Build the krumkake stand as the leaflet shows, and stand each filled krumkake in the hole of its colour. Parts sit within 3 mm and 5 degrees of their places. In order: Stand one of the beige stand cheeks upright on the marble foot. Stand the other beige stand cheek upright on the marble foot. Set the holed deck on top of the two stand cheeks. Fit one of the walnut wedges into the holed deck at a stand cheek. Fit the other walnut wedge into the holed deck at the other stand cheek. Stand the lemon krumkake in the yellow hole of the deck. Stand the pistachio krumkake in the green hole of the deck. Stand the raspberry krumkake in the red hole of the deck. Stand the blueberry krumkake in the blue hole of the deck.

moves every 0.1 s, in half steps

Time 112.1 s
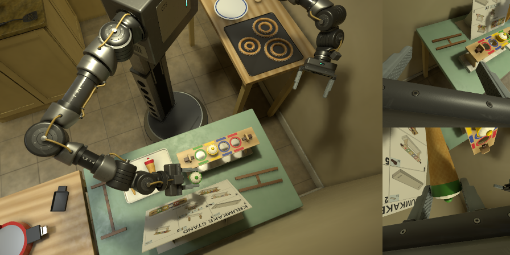C568 R502721286583553517491483598047e393654302 L616708367469550419406500535110e592663470

R546462544490476474500
R533474560490478476500
R515492581490482478500
R500504595491484482500
R493512596492486483500
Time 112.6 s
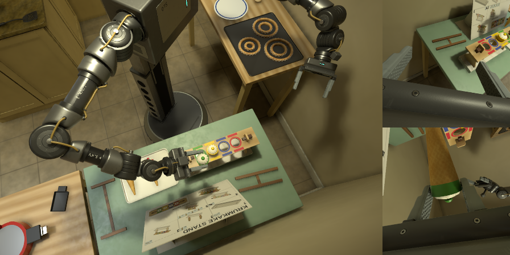C568 R508718305588538528472496596047e394656302 L616708367469550419406500535110e592663470

R491514589495488487500
R493514563498492490500
R497510538499494494500
R499506515
hold
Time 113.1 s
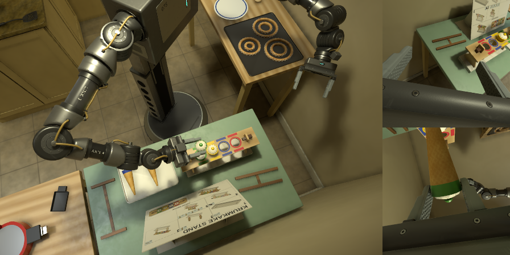C568 R507721317589533532467500594047e394657302 L616708367469550419406500535110e592663470

R500500500
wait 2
R500510500
R500524500
R498544500
R498560500
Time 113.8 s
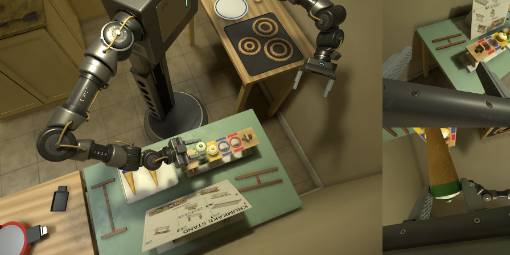C568 R507725317589533532466500594047e397659301 L616708367469550419406500535110e592663470

R500574500498500500500
R500580500
R500576500
R500568500
R500550502
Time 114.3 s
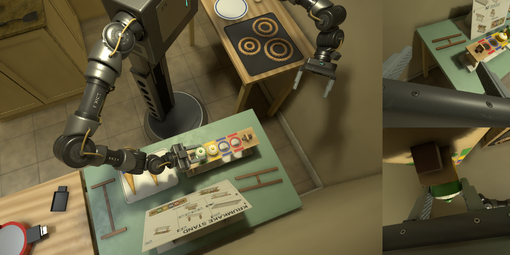C568 R507745317589533532466500594047e406669299 L616708367469550419406500535110e592663470

R499532502
R498518500
R500510500500502500514
hold
R500500500500500500500
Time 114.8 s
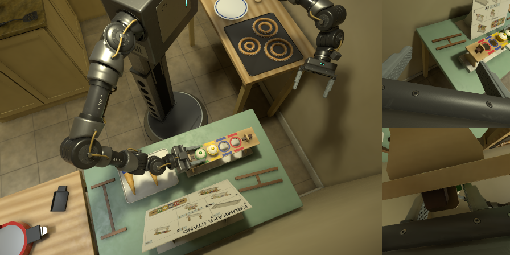C568 R506750317589533531467500594060e408673299 L616708367469550419406500535110e592663470

hold
hold
hold
R494492499
R487484497
R473470492
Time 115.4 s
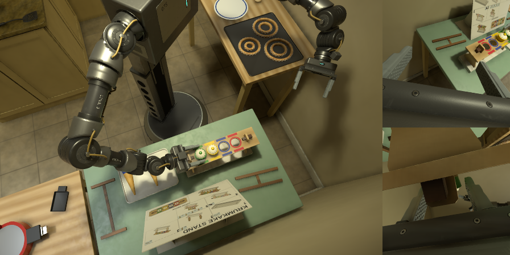C568 R505748316589533531467500594061e407672299 L616708367469550419406500535110e592663470

R461462493496498501508
R448466496491494504500
R435476503485488508500
R426488510478484510500
R423500513472482513500
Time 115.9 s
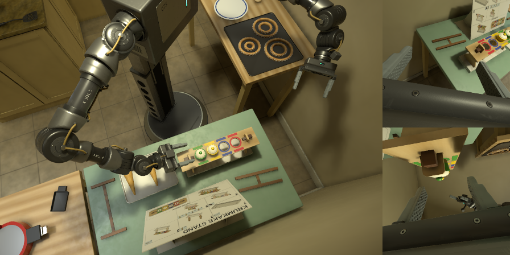C568 R491741316585541533460508591069e394660302 L616708367469550419406500535110e592663469

R429508513470480513500
R439512511470480513500
R451516510470480513500
R458518506471480515500
R460518506471480515500
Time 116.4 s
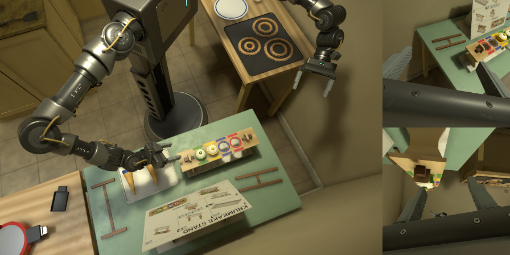C568 R476745319573560534443526578069e385653307 L616708367469550419406500535110e592663469

R460518506470480513500
R460520506470480513500
R460520506470480513500e484494510 Le500500500
R460518504469480516500
R462516503468480514500
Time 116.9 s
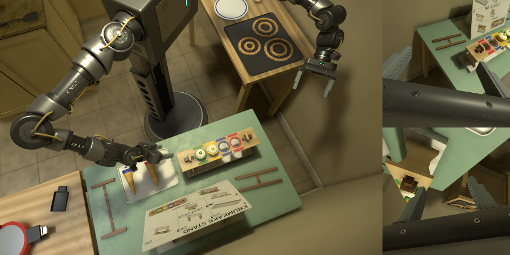C568 R465749320559577527427536558069e381650309 L616708367469550419406500535110e592663469

R462518503470480513500
R464518503470480513500
R466518502471480515500
R469518501471482515500
R471520501470482513500
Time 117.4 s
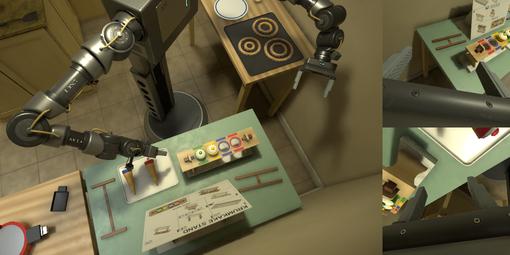C568 R456754321544589513414538533069e380649310 L616708367469550419406500535110e592663469

R475520500470480513500
R475518500468480514500
R477518499468480514500
R477518499470480513500
R477518497471482515500
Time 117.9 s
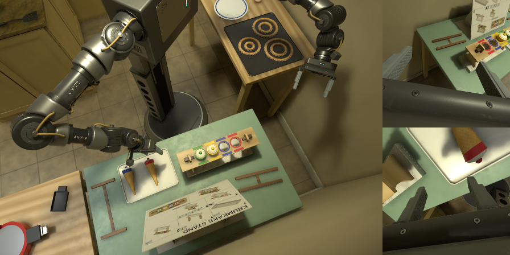C568 R450759320532594495406533506069e382651308 L616708367469550419406500535110e592663470

R477516497470482513500
R477516497470480513500
R477518499470480513500
R479516499468480514500
R481516498468480512500
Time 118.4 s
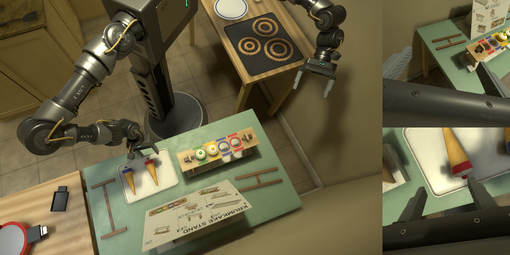C568 R444764320523594474403519482069e386655306 L616708367469550419406500535110e592663470

R481514498470482511500
R481512498474484512500
R487508497478486510500
R489508497481488507500
R490506494485490506500
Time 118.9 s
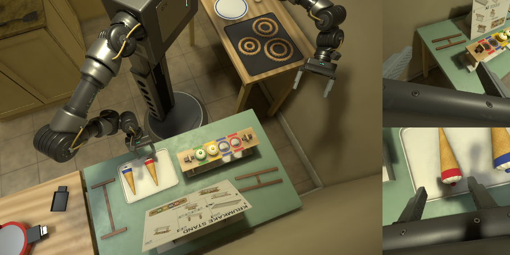C568 R439767320519588457406504466069e393669304 L616708367469550419406500535110e592663470

R490504494487494505500e506558509
R497502495
R498502499
hold
hold
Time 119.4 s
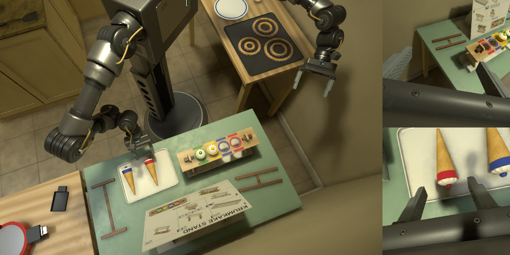C568 R438767319518586453407500464069e394677306 L616708367469550419406500535110e592663469

hold
hold
R501508498
R503518495
R504532491
R505542486500498500497
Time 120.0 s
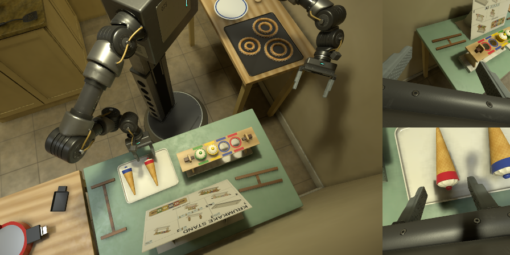C568 R439771318518586453407500464069e395677306 L616708367469550419406500535110e592663469

R504546485
R505544486500500500497
R503536489
R504526491502500500497
R503516495
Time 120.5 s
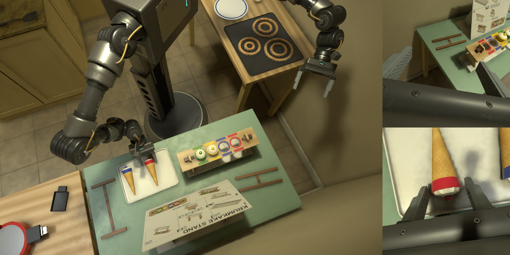C568 R440782314519586453407500463060e398678305 L616708367469550419406500535110e592663470

R500510500
R500504502
hold
hold
R500500500500500500497
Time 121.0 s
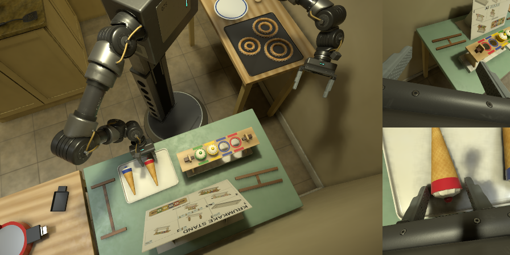C568 R440783314519586453407500463060e398679305 L616708367469550419406500535110e592663470

R500500500500500500496
hold
R500500500500500500497
hold
R500500500498500500497
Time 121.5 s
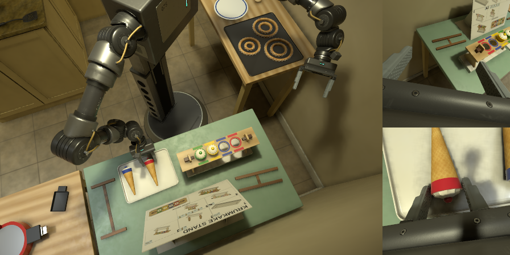C568 R440783314519586453407500463050e398679305 L616708367469550419406500535110e592663469

hold
R498500500500500500497
hold
R500498500500500500497
hold
hold
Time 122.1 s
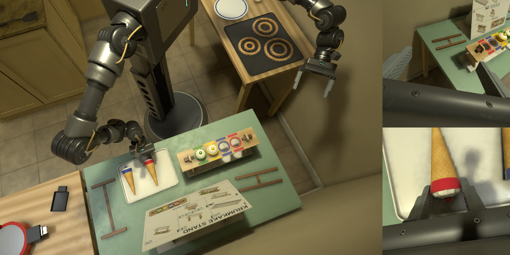C568 R440783314519586453407500463047e398679305 L616708367469550419406500535110e592663469

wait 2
R500490500
R500478500
R505460497504502499500
R513448495506504499500
R522448490510506498500
